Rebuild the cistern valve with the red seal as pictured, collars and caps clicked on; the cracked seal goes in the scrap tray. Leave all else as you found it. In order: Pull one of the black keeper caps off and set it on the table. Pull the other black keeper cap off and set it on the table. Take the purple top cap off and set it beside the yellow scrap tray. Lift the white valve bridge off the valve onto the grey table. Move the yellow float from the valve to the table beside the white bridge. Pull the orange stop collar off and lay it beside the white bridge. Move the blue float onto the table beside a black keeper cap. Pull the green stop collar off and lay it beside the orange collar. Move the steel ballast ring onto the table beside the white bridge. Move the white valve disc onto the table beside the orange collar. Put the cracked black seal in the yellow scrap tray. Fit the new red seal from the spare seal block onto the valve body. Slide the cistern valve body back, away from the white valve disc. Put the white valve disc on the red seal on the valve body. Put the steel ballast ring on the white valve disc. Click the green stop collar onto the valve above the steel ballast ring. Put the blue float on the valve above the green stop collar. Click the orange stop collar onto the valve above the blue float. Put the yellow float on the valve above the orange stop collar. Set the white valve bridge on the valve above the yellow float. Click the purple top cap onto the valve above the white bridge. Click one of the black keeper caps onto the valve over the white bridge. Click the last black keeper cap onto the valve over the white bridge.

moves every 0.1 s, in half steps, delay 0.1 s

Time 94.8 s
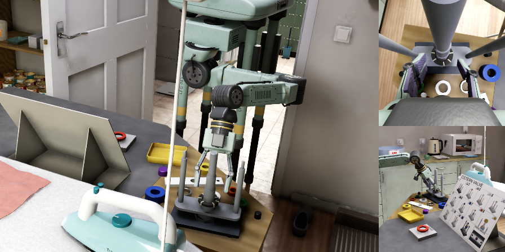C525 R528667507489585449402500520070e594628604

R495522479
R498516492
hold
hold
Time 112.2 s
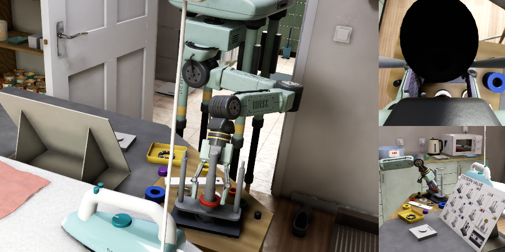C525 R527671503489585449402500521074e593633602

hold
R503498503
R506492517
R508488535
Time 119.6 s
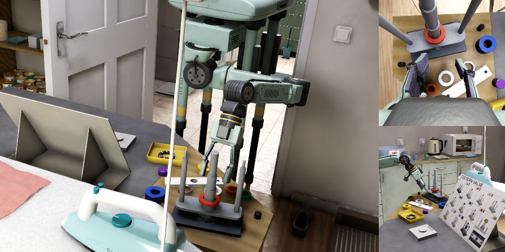C525 R533669530477585453411501545061e605637625

R507556554504520499500
R502542526504512499500
R500522508
hold
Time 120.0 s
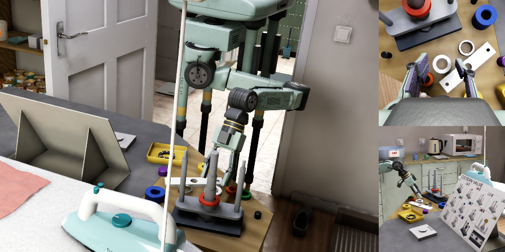C525 R534677537473586457415500553061e607643632

R500502500
hold
hold
R500522498
R500540498500502502500
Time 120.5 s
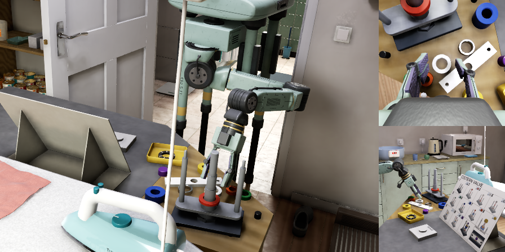C525 R534679537473586457415500553061e607644631

R500538498
R500520500500500500500
R500506500
hold
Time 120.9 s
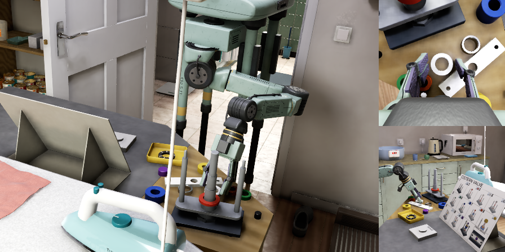C525 R534684537473586457416500553061e607648632

hold
R500500500500500500485
hold
hold
hold
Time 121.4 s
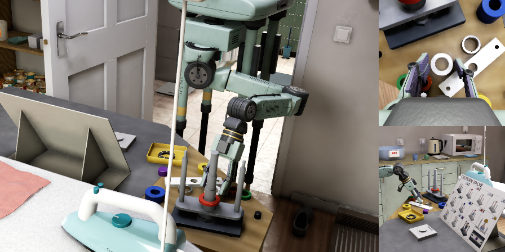C525 R534684537473586457415500553053e607648632

hold
hold
R500500500500500500491
hold
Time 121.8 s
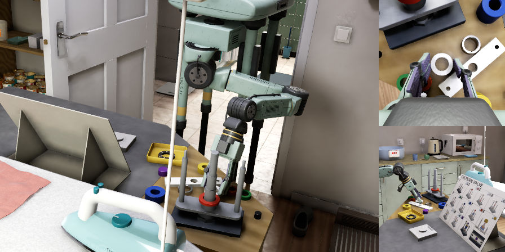C525 R534684537473586457415500553052e607648632

hold
hold
hold
hold
R500474500e501476496
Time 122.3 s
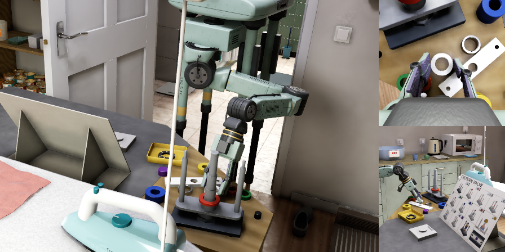C525 R534684537473586457415500553051e607648632

R500446498500496500500
R501416496500492500500
R500402492500486500500e497440480
R498392484500484500500
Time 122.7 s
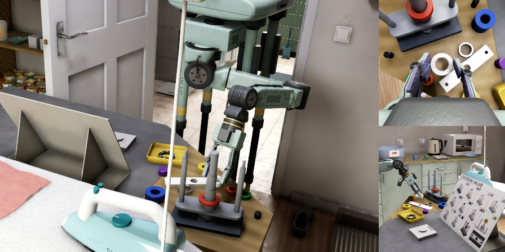C525 R534669536475586456413500549051e607638629

R494392477500484500500
R495398468500484500500e483430465
R493398463500484500500e476426460
R493398454500484500500e468428454
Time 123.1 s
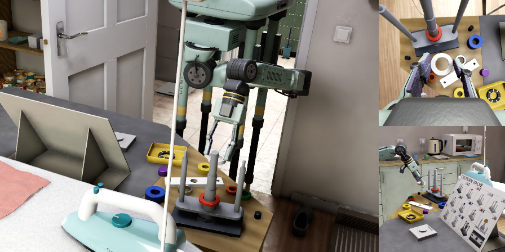C525 R533647530481586454408500538051e603623621

R491406445498484500500e464436451
R488414433498484500500e456438447
R487424427498484500500e450442444
R486442423498484500500e447454443
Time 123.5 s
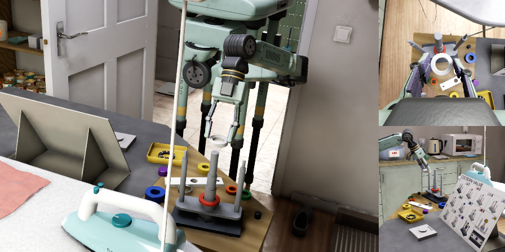C525 R530629517485586452404499528051e594610610

R488464425498486499500e450468446
R492498442498490499500e469488464
R495520462498492500500
R500526482
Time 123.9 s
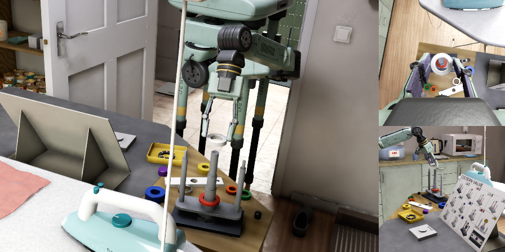C525 R528627505490586451402500520051e587606602

R498518492500498500500
hold
hold
hold
